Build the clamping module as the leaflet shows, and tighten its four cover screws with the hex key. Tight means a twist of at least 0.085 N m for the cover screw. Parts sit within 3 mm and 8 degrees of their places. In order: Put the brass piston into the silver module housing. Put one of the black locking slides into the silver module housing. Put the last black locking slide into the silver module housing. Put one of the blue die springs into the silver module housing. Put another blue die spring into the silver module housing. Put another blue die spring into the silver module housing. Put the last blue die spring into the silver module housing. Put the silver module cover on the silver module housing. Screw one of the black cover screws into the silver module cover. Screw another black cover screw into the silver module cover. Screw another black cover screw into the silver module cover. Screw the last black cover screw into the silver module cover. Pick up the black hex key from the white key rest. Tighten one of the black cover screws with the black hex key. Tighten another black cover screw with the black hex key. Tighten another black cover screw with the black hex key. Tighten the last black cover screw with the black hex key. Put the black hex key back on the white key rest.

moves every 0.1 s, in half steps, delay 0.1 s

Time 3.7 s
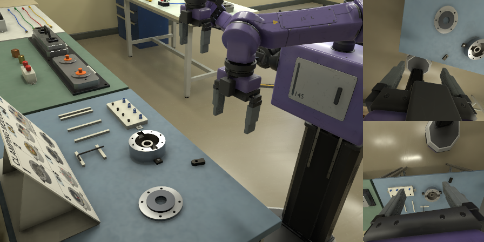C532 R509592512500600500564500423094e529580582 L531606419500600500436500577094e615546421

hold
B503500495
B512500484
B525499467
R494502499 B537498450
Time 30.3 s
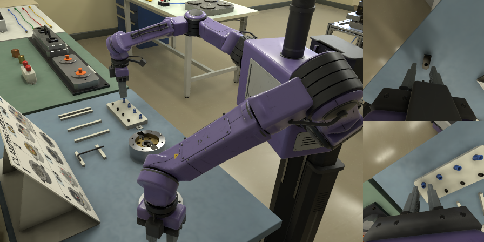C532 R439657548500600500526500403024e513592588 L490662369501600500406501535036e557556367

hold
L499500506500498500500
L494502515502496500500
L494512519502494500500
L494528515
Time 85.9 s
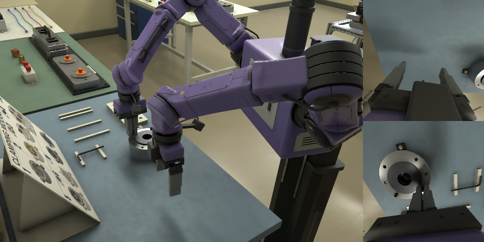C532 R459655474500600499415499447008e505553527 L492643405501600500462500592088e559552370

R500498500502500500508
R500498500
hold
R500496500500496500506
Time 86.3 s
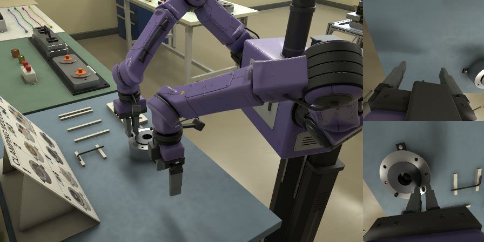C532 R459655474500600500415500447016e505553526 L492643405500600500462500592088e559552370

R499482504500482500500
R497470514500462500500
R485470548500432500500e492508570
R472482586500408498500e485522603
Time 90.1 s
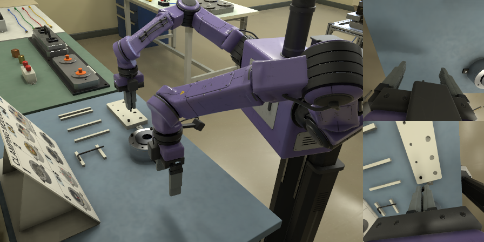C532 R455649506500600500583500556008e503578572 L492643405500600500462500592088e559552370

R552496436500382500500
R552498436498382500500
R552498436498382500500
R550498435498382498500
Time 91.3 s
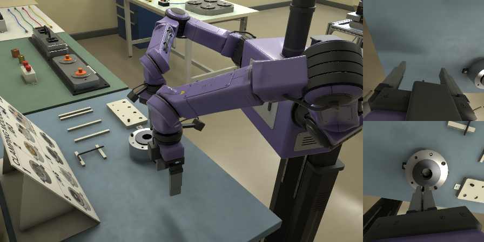C532 R480648474499600500413499548008e492584557 L492643405500600500462500592088e559552370

R519518478500456500500e488522479
R509514490e494514490
Re498506500
hold
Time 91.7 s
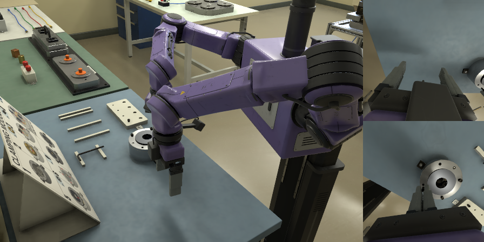C532 R484650469500600500401500516008e490588552 L492643405500600500462500592088e559552370

hold
hold
R500504502
R500508502
R500512502
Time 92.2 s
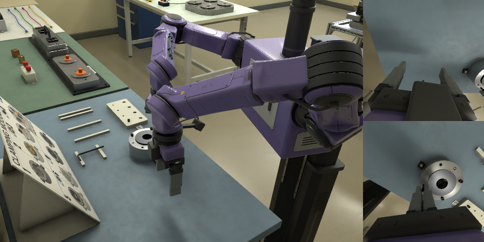C532 R484650469500600500401500515008e490588552 L492643405500600500462500592088e559552370

R500512500
R500512500
R500512500
R500512500
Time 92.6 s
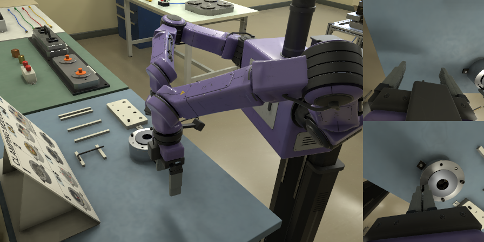C532 R484652469500600500401500515008e490589552 L492643405500600500462500592088e559552370

R500512500
R500512500
R500512500
hold
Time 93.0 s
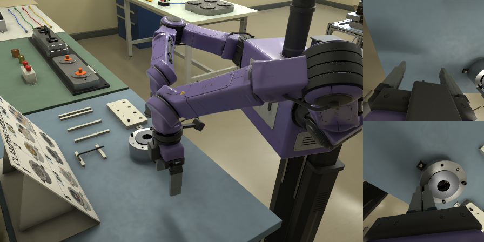C532 R484654469500600500401500515008e490590552 L492643405500600500462500592088e559552370

hold
hold
R500500500500548500500
R500500500500598500500e505470497
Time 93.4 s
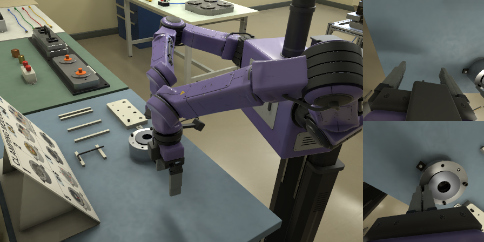C532 R484655469500600500401500515008e489590552 L492643405500600500462500592088e559552370

R502500500500640500500
R502500500500652500500e509454490
R502500500500654500500
R502500500500654500500e511452488
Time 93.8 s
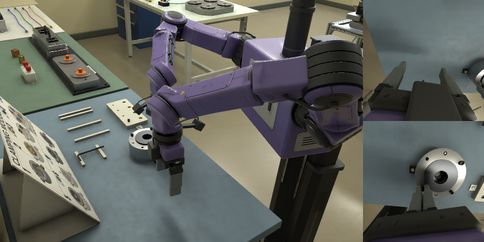C532 R484655469500600500430500571008e490584551 L492643405500600500462500592088e559552370

R502500500500656500500
R502500500500656500500
R502500500500656498500e517448481
R502500500500654498500
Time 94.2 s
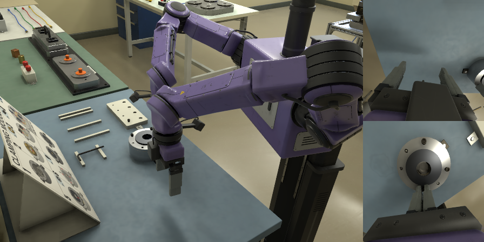C532 R484655469499600500500500600008e493576549 L492643405500600500462500592088e559552370

R502500500500654498500e522448476
R502500500500654500500
R502500500502656500500e528444469
R502498500502656500500
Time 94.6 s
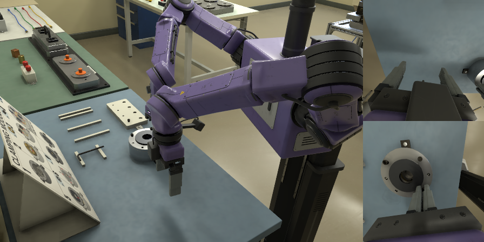C532 R484655469500600500584500554008e496567545 L492643405501600500462500592088e559552370

R502498500500656498500
R502498500500654500500e538444457
R502498500500654500500
R502498500502654500500
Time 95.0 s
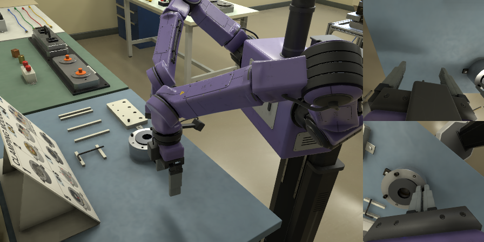C532 R484655469500600500598500479008e502557539 L492643405501600500462500592088e559552370

R502498500500654500500e547448445
R502498500500654500500
R502498500500654500500
R502498500500654500500e555462437
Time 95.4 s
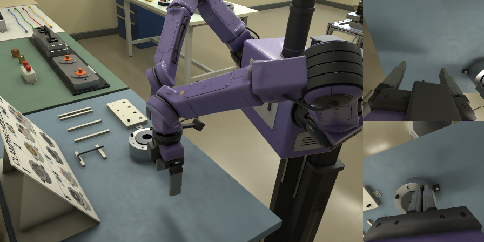C532 R484655469500600500535500406008e509548530 L492643405500600500462500592088e559552370

R502498500500656500500
R502498500502646500500
R500498500500606500500
hold
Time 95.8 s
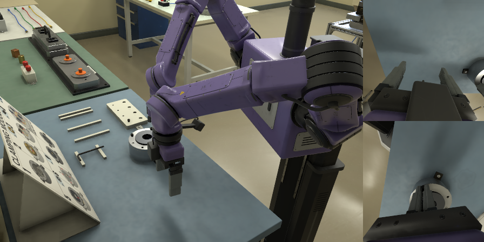C532 R484655469500600500450500414008e519542519 L492643405501600500462500592088e559552370

hold
R500498500500504500500
hold
hold
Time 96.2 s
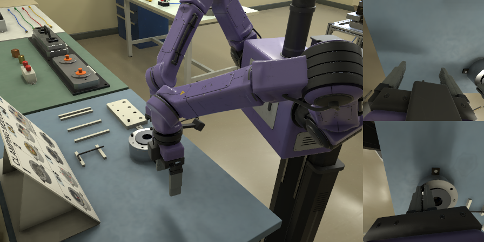C532 R484655469500600500430500429008e522542516 L492643405500600500462500592088e559552370

hold
R500498500500500500515
R500498500500500500508
hold
R502500500
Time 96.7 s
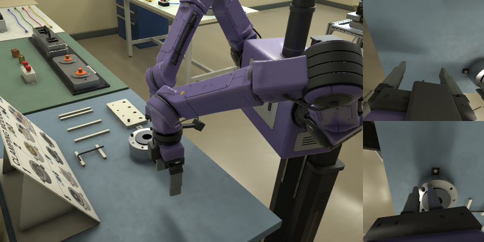C532 R484655469500600500430500429023e522541516 L492643405500600500462500592088e559552370

R502494500500488500500
R500482502500468500500
R493474511500440500506e483500547
R480472524500410500500e467508571
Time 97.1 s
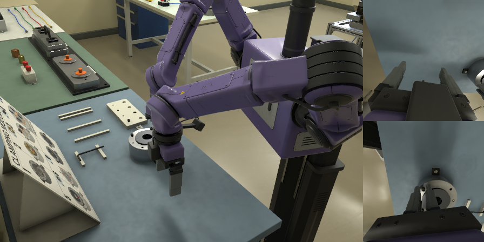C532 R484654469500600500434500425016e522541517 L492643405500600500462500592088e559552370

R468480540500390500500e453520588
R457492552500378500500e448532595
R452500559500376500500e447542599
R449504560502376500500e451550598
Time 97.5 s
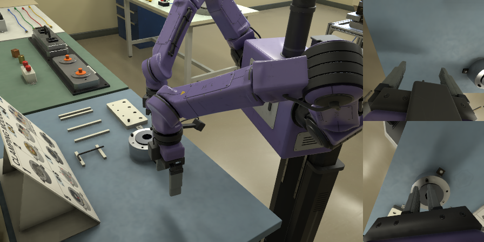C532 R480650474500600499484500401022e515544530 L492643405500600500462500592088e559552370

R449504562502376500500
R449504562502376500500
R449504562500374500500
R449504562500374500500e475562584
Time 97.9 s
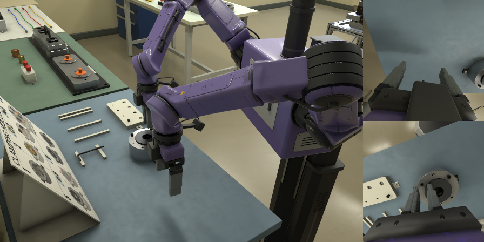C532 R472651484500600500553500415022e507552546 L492643405500600500462500592088e559552370

R451506563500374500500e479566581
R449504562500376502500e485566575
R449506562500376502500e489564565
R449504562500376502500e495560558
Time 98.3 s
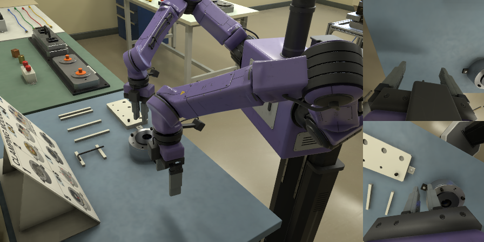C532 R464651493501600500593499463022e504563560 L492643405500600500462500592088e559552370

R451506563502376500500e497558551
R451506563502376500500e498556545
R457518554502392500500
R469540538500422500500
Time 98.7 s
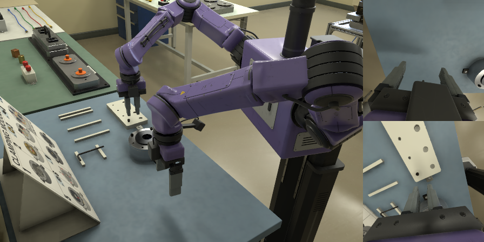C532 R455652504500600500591500541022e503573569 L492643405500600500462500592088e559552370

R483556523500454500500
R492560508
R497546503
hold
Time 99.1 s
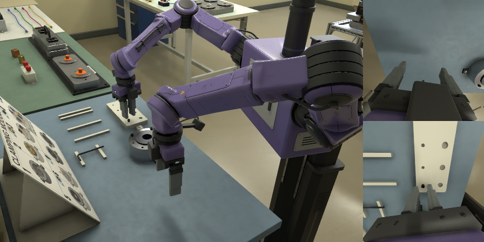C532 R451660510501600500571499571022e501579571 L492643405500600500462500592088e559552370

R500510500500500502500
hold
hold
hold
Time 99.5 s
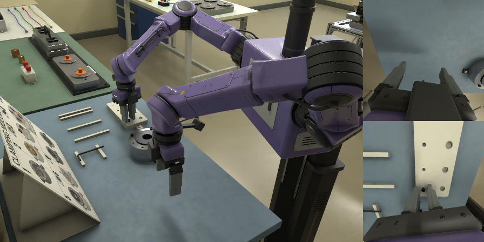C532 R450663510500600500570500571022e501581571 L492643405500600500462500592088e559552370

R500500498500500500478
hold
hold
hold
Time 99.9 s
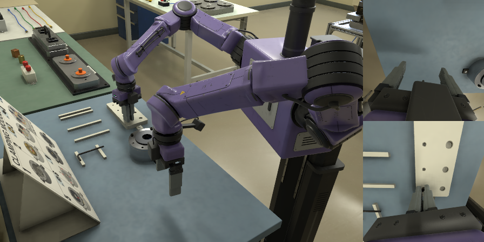C532 R450663510500600500570500571008e501580571 L492643405500600500462500592088e559552370

R502490500500492500500
R500472500500476500500
R501448496500450500500
R502424490500422500500e510492510
R511422470500400500500e502494500
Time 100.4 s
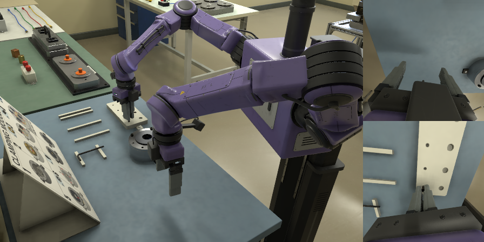C532 R450660509500600500562500579008e501580571 L492643405500600500462500592088e559552370

R522440441500390500500e490494481
R532468413500386500500e474498459
R539486394500384500500e466500443
R543492385500384500500e463504436
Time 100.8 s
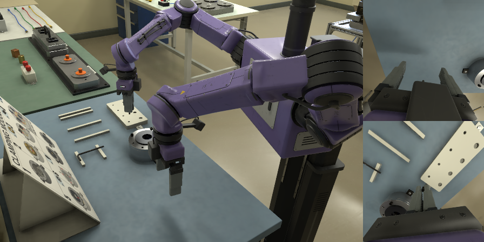C532 R453649502500600500507500600008e501579569 L492643405500600500462500592088e559552370

R543494383500384500500e463508430
R543496383498386500500e464512426
R543496383498386500500e464516422
R543496383498386500500e467520419
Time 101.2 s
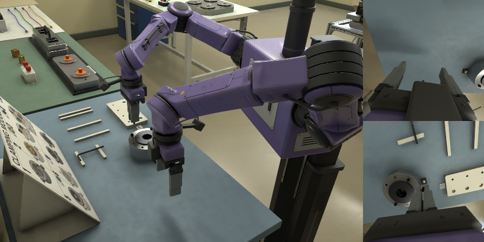C532 R460648483500600501444499583008e494579558 L492643405500600500462500592088e559552370

R543496383498386500500e471522413
R535502399498400500500e477524423
R527514428498428500500e484524445
R515518460500458502500e491520469
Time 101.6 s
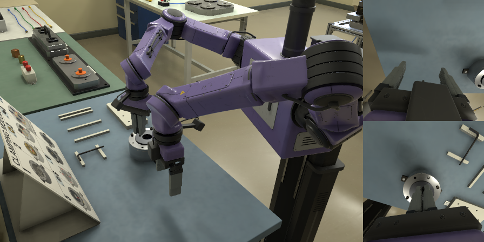C532 R466648466500600500408500539008e489583544 L492643405500600500462500592088e559552370

hold
R501506494
hold
hold
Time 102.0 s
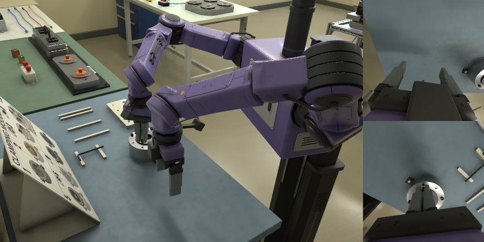C532 R469650459499600500401499514008e488585540 L492643405500600500462500592088e559552370

R500500500
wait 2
R500500502
R500500502
R500500502
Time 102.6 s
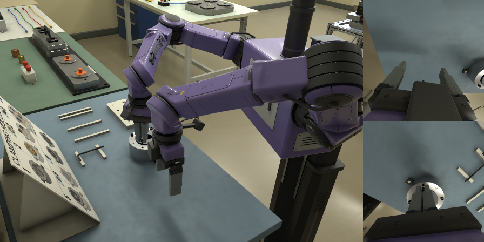C532 R469650458499600500401499514008e488585540 L492643405500600500462500592088e559552370

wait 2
R500502500
R500506500
R500510500
R502512500
R502512500
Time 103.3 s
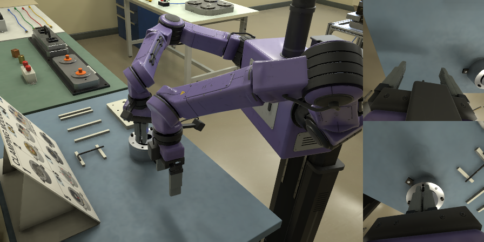C532 R469651459499600500401499514008e488586540 L492643405500600500462500592088e559552370

R500512500
R500512500
R500512500
R500512500
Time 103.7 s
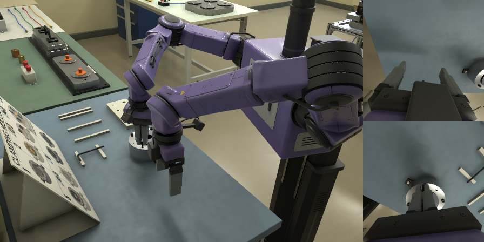C532 R469653459499600500401499514008e488586540 L492643405500600500462500592088e559552370

R500512500
R500510500
hold
hold
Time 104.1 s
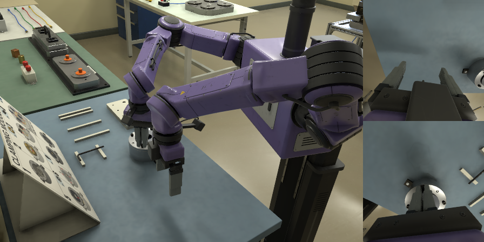C532 R469655459499600500401499514008e488587540 L492643405500600500462500592088e559552370

hold
hold
R500500500498546498500
R500500500498594500500e505474495
R500500500498634500500
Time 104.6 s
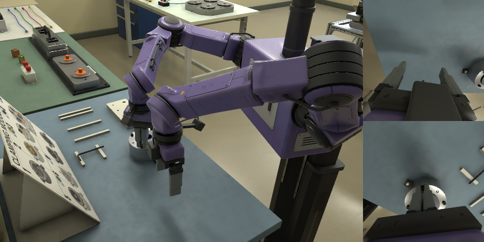C532 R469655459500600500402500518008e488587540 L492643405500600500462500592088e559552370

R500500502500646500500
R500500502502648500500e514452485
R500500502502648500500
R500500502502648500500
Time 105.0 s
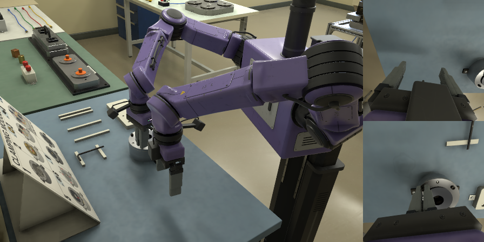C532 R469655459500600499444501583008e489580538 L492643405500600500462500592088e559552370

R500500502500648500500e519450478
R499500504500648500500
R499500504502648500500
R499500504502648498500e526450469
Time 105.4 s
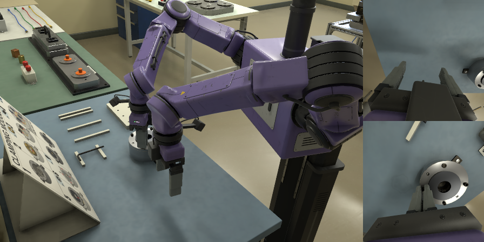C532 R469655458500600499525501597008e492572534 L492643405500600500462500592088e559552370

R499500504502648498500
R499500504502648500500
R501500506502648500500e534452460
R501500506502648500500
